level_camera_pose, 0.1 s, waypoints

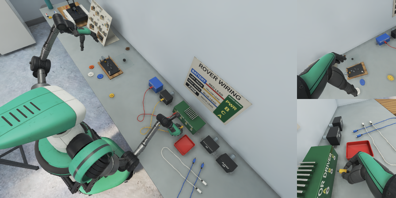R 270 1064 387, 53 72 45, 39 26 -88, 2, tips 15 35 124, 16 58 126, 7 45 63, -10 43 56, -22 42 51. L -363 677 806, 0 100 0, -66 0 -75, 96, tips 15 12 123, 21 -106 124, 4 -106 125, -13 -107 122, -28 -104 102. Base. Camera 1911, 3 86 51, 100 -3 0
R568766347553572545539526412002t500500500i500500500m500500500r500500500l500500500 L409669451500600500434500425096t500500500i500500500m500500500r500500500l500500500 B500500500

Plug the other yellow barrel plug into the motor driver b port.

R568766347553572545539526412001t501512496i502488496l501499501
